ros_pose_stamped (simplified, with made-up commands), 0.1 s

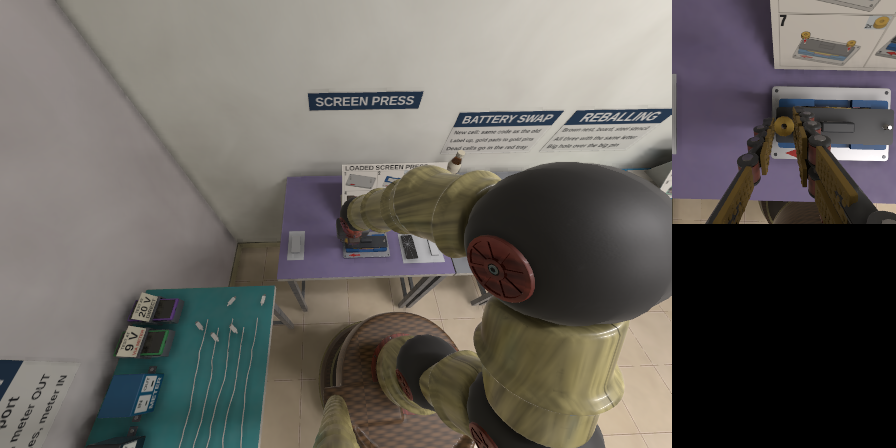R 438 111 771, 28 0 -96, 2 -100 0, 22. Camera 43 187 1505, 53 -4 -85, -8 -100 0
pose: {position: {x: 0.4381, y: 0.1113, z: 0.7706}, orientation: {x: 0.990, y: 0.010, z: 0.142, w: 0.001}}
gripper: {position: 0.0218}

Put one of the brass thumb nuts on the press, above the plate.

pose: {position: {x: 0.4388, y: 0.1110, z: 0.7671}, orientation: {x: 0.990, y: 0.010, z: 0.142, w: 0.001}}
gripper: {position: 0.0177}
